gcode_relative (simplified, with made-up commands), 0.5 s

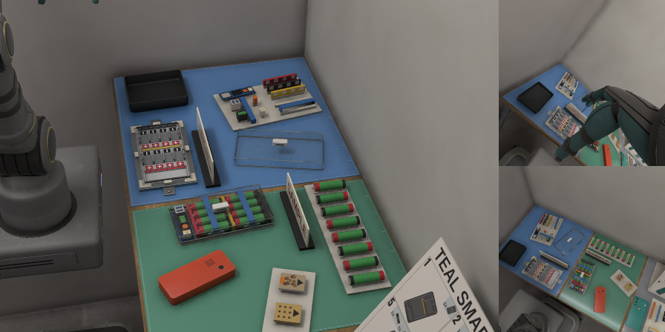R 158 249 322, 0 0 -100, 100 0 0, 81, tips 13 -10 103, 18 89 104, 3 90 105. Base. Camera 288 -1100 1043, 12 74 -66, 99 -16 1

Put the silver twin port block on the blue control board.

G91 G1 X-0.9 Y0.6 Z0.0
M100 (base) -5.1 86.3 3.2
